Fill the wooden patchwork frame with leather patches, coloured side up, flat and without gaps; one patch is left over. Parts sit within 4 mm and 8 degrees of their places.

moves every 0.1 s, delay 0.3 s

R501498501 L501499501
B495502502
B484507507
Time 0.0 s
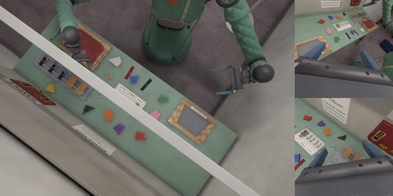C586 R406759304496560420406471483110e370797443 L589742290416554491485493599110e693816335

B469514513
B458518518
B453520520
B457519519
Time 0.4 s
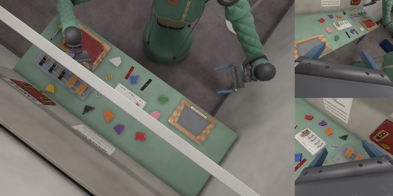C586 R410759305497561421406471482110e372797444 L593743294417554490483492598110e696816339

B465515515
B480508509
hold
hold
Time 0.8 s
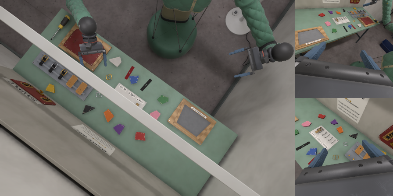C586 R431757316501560420407471477110e383797450 L614742314417554485478493597110e713816362

hold
hold
hold
hold
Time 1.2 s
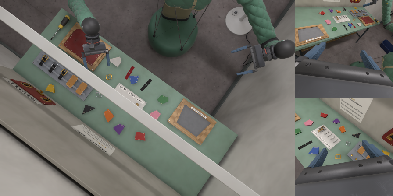C586 R433759315502561421407471476110e387797451 L616743315417554485477492597110e716817369

hold
hold
hold
hold
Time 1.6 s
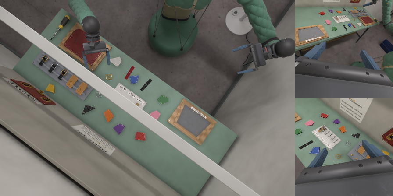C586 R434758316502560420407471476110e386797452 L617742317417554484477493597110e717816369

hold
hold
R501499500
R501500498
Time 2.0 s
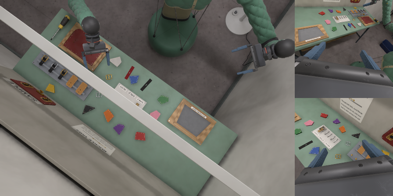C586 R433758316502560420407471476110e386797452 L617742316417554484477493597110e717816369

R502500497500501499500
R502500496501501499500e499496493
R502500495501501499500e498493492
R502501493501502498500e498494491
R503502492501502498500e499496490
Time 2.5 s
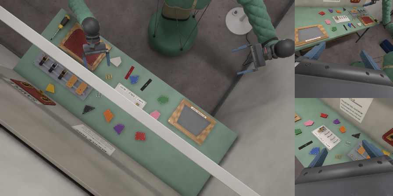C586 R433759315502561420407472476110e387798451 L617742316417554484477493597110e717816369

R503502491501502498500e500495489
R502502490501503498500e499494489
R502503489501503498500e499494488
R502503489501503498500e499494488
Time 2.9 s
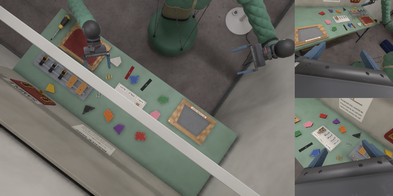C586 R434760312501562422406474478110e386795449 L617742316417554484477493597110e717816369

R502504488502503497500e499493487
R501505488502504497500e499492487
R500505487502504497500e499492487
R500505486502505498500e499491485
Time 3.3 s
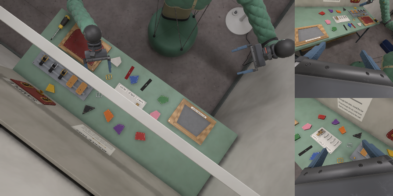C586 R435762307500563423404478481110e385791446 L617742316417554484477493597110e717816369

R499506486502505498500e499490485
R498507486502506498500e499490486
R496507487502506497500e499489488
R494507486501507497500e499488488
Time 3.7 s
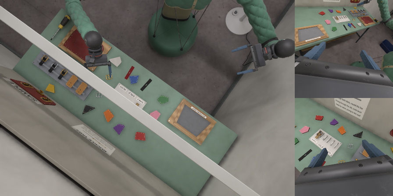C586 R434765301498566425402482487110e384786441 L617742316417554484477493597110e717816369

R493508487501507498500e499489489
R491509487502507498500e500488487
R490509488502508498500e499487489
R488509489502509498500e499486489
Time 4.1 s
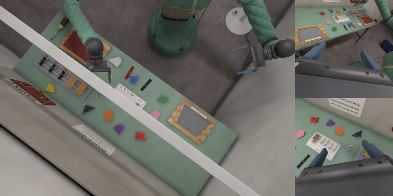C586 R432769294494568427401486495110e382780438 L617742316417554484477493597110e717816369

R486508490501509499500e499486490
R483508490501509499500e499486491
R482509491501509498500e499488493
R479509492501510498500e499486493
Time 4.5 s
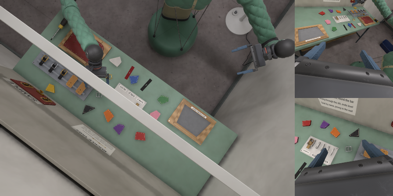C586 R428774289488570430401489507110e381773435 L617742316417554484477493597110e717816369

R477509494501510499500e499485494
R475509495500511500500e499486495
R474508497500511500500e499487496
R472508498500511499500e499487497
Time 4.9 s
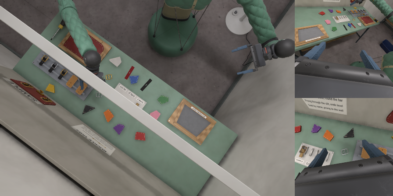C586 R420778284480572433402492520110e380766434 L617742316417554484477493597110e717816369

R471507499500511499500e499488498
R470508500500511500500e499487498
R470507502499511500500e499488499
R468506504499511500500e499488500
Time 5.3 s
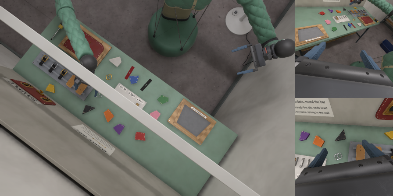C586 R408783283471572438407493535110e379759434 L617742316417554484477493597110e717816369

R467506505499511500500e499488500
R468506506499510500500e500491498
R467505507498510500500e500492499
R468505508498510500500e500490500 Le498500500
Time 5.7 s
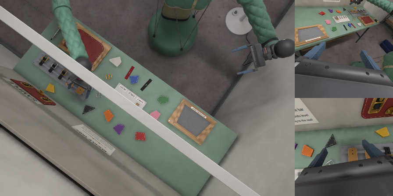C586 R396786283463572442413494548110e378753436 L617742316417554484477493597110e717816369

R468505510498510500500e499490500
R469504510499510501500e500494499
R470503510499509501500e500493499 Le499500499
R472504511498509500500e499493500
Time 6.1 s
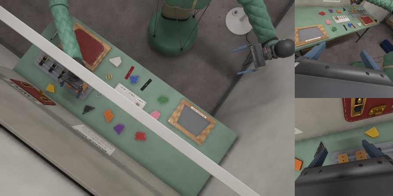C586 R380790285454571447422495562110e378748438 L617742316417554484477493597110e717816369

R473503512498508500500e500494501 Le498501499
R474502511498508500500e501495499
R476502510498507501500e501495499
R479502510498506501500e501494498
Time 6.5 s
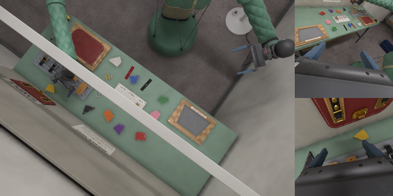C586 R367793290446570453431496572110e377745441 L617742316417554484477493597110e717816369

R480502511499506501500e500497499
R482501510499506500500e501497498
R484501509499505500500e500498497
R486500508499504500500e501498496
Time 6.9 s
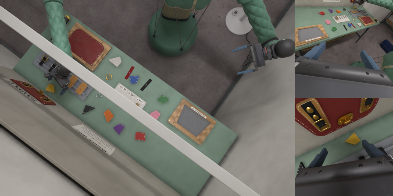C586 R356795294441568456439498579110e377742443 L617742316417554484477493597110e717816369

R489500507499503500500e501496495
R491500506499503501500
R494498504
R496499504500502500500
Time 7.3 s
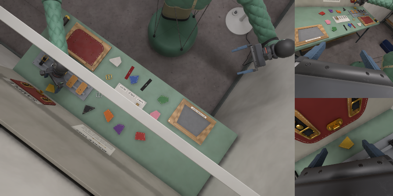C586 R349796297438568460445499584110e377741445 L617742316417554484477493597110e717816369

hold
hold
R501498501
hold
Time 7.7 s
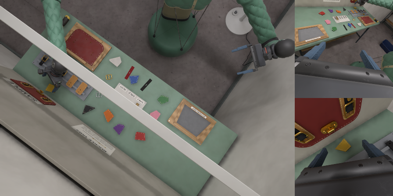C586 R346797299437567462448500585110e377741446 L617742316417554484477493597110e717816369

hold
hold
hold
R502496502
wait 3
R499503497499501500482
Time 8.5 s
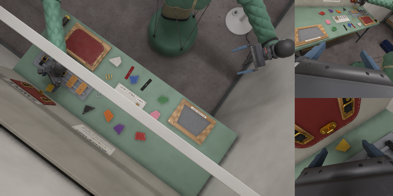C586 R345797299437567462448500586110e377741446 L617742316417554484477493597110e717816369

R497509493
R496516489500502500500
R495518488
R496517491500501501500
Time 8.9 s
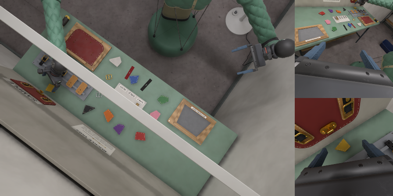C586 R345797299436567462449500586110e377741446 L617742317417554484477493597110e717816369

R497512495e503500485
R499506499e502499489
R501499500e502498491
hold
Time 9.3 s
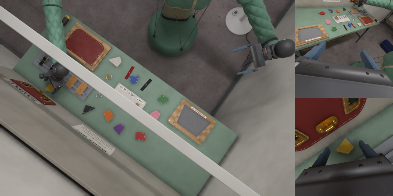C586 R343805294435567463451500587092e378742439 L616742316417554485477493597110e717816369

hold
R501494501
R501490501
R503489502
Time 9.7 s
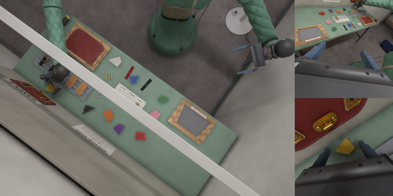C586 R343807294435567463451500587092e378741438 L617742317417554484477493597110e717816369

R505492502
R504496502
hold
R501498501
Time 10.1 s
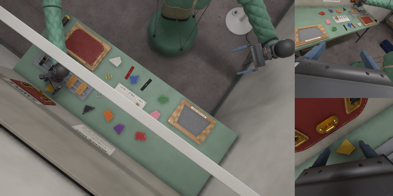C586 R343805294435567463451500587092e378741438 L617742316417554484477493597110e717816369

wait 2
R500499500
R499501500
R499502500
R499502500
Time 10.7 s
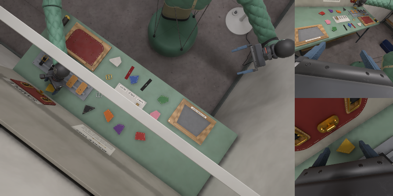C586 R344804294435567463451500587092e378741438 L617742316417554484477493597110e717816369

R498501499
R498501499500500499497
R499502500
R499502500
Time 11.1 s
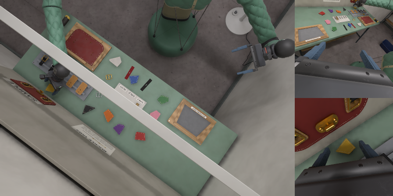C586 R343805294435567463451500587092e378741438 L617742316417554484477493597110e717816369

R499502500
R499502499
R500502500
R500502500
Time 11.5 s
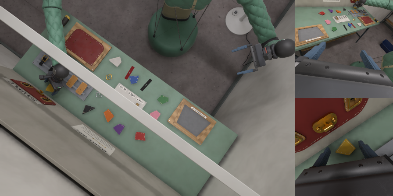C586 R342807293436567463451500587089e378742437 L617742316417554484477493597110e717816369

R501502501
R501503501
R501503501
R501503501
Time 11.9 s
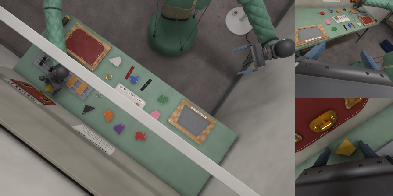C586 R341809293436567463451500587089e378742436 L617742316417554484477493597110e717816369

R501502501
R501501501
R501501501
R501501501
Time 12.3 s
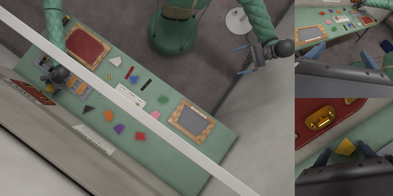C586 R341811292436567463451500587089e378743436 L617742316417554484477493597110e717816369

R501500501
R501498501
hold
hold
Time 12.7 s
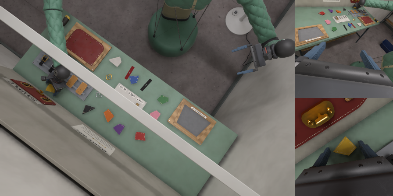C586 R341813292436567463451500587089e378743436 L617742316417554484477493597110e717816369

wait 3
R501496501
R501495501500500500478
R501495501
hold
hold
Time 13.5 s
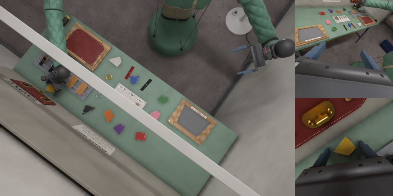C586 R341812293436567463451500587089e378743436 L617742316417554484477493597110e717816369

hold
R501497501499500500492
hold
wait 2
R502489501501500501500
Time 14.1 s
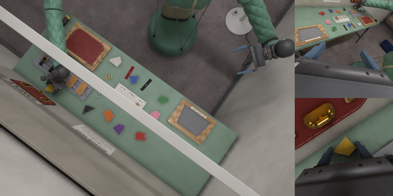C586 R341812293436567463451500587072e378743436 L617742316417554484477493597110e717816369

R505479502501499501500
R514470505500496500500
R525467510500493500500
R536466512500490500500
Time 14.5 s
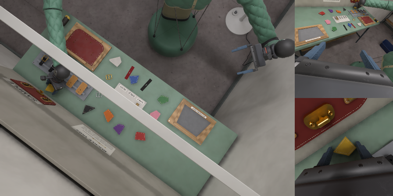C586 R341811293436567463451500587072e378743436 L617742316417554484477493597110e717816369

R544469510500487500500
R551476504500484500500
R556483497500482500500e500497505
R558491490500481500500e501494495
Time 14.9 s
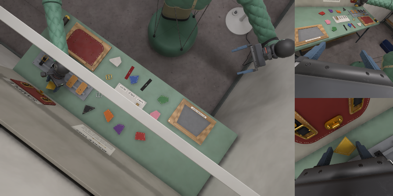C586 R351798296439567458443500582072e377742444 L617742317417554484477493597110e717816369

R557495486500481500500
R558497485500481500500
R558498486500481500500
R559497486500481499500
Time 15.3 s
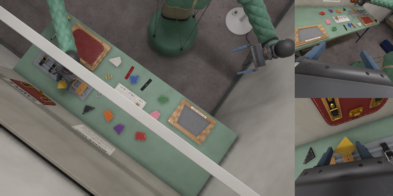C586 R373791295451567444424500566072e376741449 L617742316417554484477493597110e717816369

R559498486500480499500
R558497485500480500500e504494477
R558497485500481500500e504492476
R558496486500481500500e505492474
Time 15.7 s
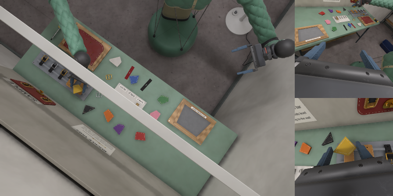C586 R397791288468567433409500543072e377740445 L617742316417554484477493597110e717816369

R558498486500481500500
R559497486500480500500
R559497486500480500500
R559497487500481499500e510494465
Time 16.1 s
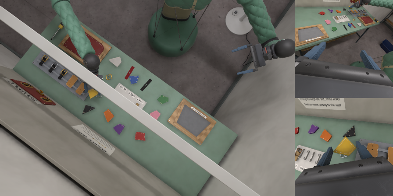C586 R421791282488567427401499516072e378738437 L617742316417554484477493597110e717816369

R559498487500481499500e511492464
R557497487500481500500e512491464
R559498487500480500500e515491460
R558497487500481500500e516493460
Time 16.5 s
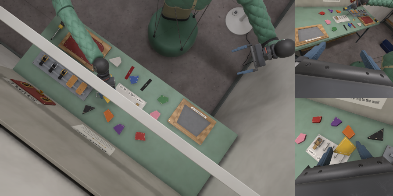C586 R442790276506567426400499491072e381736426 L617742316417554484477493597110e717816369

R557496487500481500500e517495460
R558497487500481500500e520497457
R557497487500481499500e522500456
R556498488500481499500e524503456
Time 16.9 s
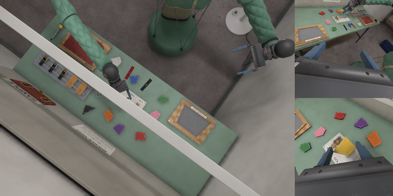C586 R469790269529568432408500461072e386732412 L617742316417554484477493597110e717816369

R556498489499481500500e525506457
R557498488499481500500e527511456
R556497488500482500500e529514456
R556497488500481499500e533518454
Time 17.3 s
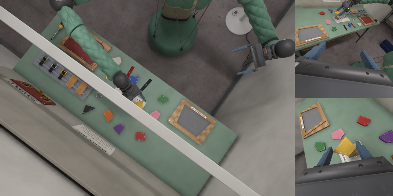C586 R493789263547568443422500437072e394731395 L617742316417554484477493597110e717816369

R556498489500481499500
R554498489500482500500
R556497489499482500500
R554497488499482500500
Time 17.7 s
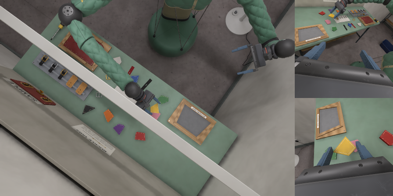C586 R517789257561567458443500418072e405735378 L617742316417554484477493597110e717816369

R554498489500481500500e548519457
R552498489500482500500
R552497489500483499500
R553497489500482499500
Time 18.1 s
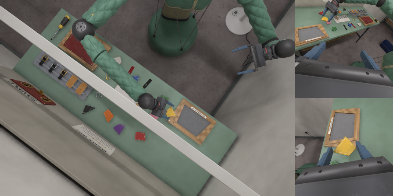C586 R538789252569567473463500407072e420742361 L617742316417554484477493597110e717816369

R552499489499482500500
R551507490499483500500e565514467
R547516490500486500500
R535524493500490500500
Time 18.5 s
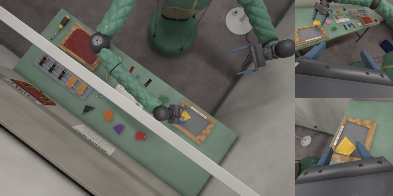C586 R563789246574567495493501400072e441748346 L617742316417554484477493597110e717816369

R524530496499494500500
R512527498
R506519500
R501510501500500500500
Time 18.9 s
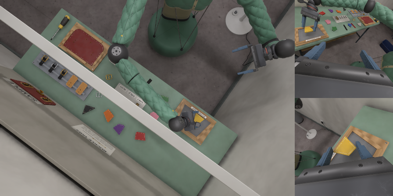C586 R581793242573567510513501401072e463754335 L617742316417554484477493597110e717816368

hold
hold
hold
hold
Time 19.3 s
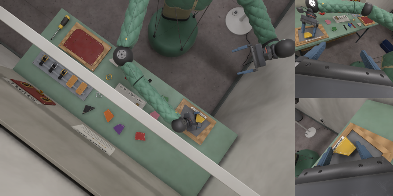C586 R587805241573567512517500401072e468759334 L617742316417554484477493597110e717816368

hold
R498498501
R497498501
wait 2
R499499502
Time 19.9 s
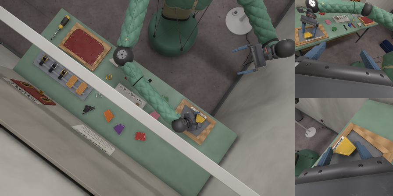C586 R587805241573567513517500401072e468759334 L617742316417554484477493597110e717816368

R500502503
R501504504
R501505504
R500505502
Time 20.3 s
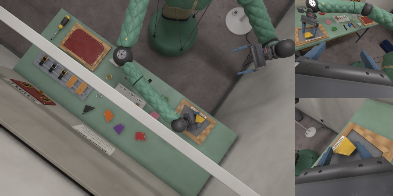C586 R586805241573567513517500401072e468759334 L617742316417554484477493597110e717816368

R499505501
R499503501
R500501502
R500499503
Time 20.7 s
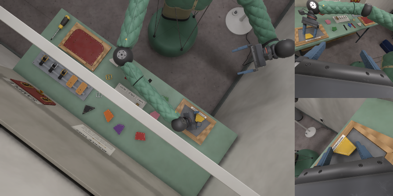C586 R587808242573567513517500401072e468761335 L617742316417554484477493597110e717816368

R500499503
R499498502500500500510
R499498501500500500506
hold
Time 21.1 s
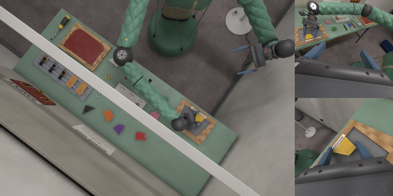C586 R587809242573567513517500401072e468762335 L617742316417554484477493597110e717816368

hold
hold
hold
hold
